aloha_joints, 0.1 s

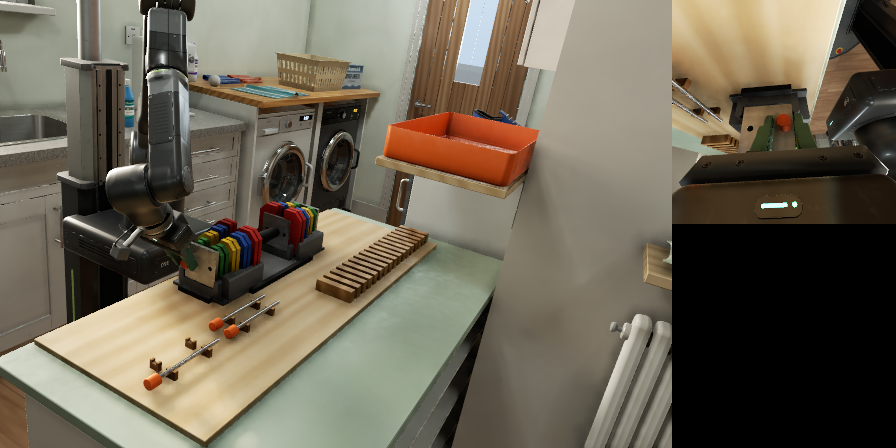R joints 41 37 102 29 68 -148, 323 -169 84, 1 58 -81, -100 1 0, 29. Torso joints 517. Base. Camera 1011 -914 573, -41 84 -35, 87 48 14
[0.708, 0.643, 1.786, 0.504, 1.191, -2.579, 0.26, 0.517, 0.000, 0.000, 0.000]

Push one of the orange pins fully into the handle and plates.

[0.729, 0.635, 1.738, 0.483, 1.247, -2.564, 0.26, 0.517, 0.000, 0.000, 0.000]
